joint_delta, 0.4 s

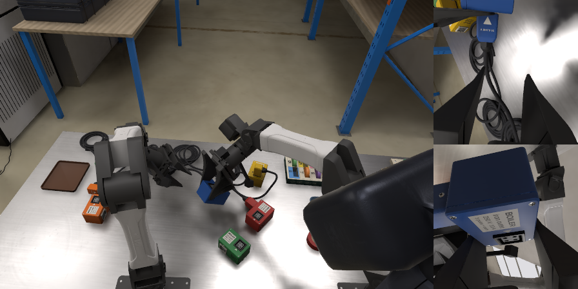R joints 47 42 61 51 27 -54, 300 163 127, -53 75 -40, -84 -53 13, 55. L joints -15 8 112 55 43 15, 357 241 109, 24 -69 -68, -36 59 -72, 48. Camera -239 135 817, 73 1 -68, 2 -100 2

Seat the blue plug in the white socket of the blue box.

R528526412603615459490 L429494445587608343499
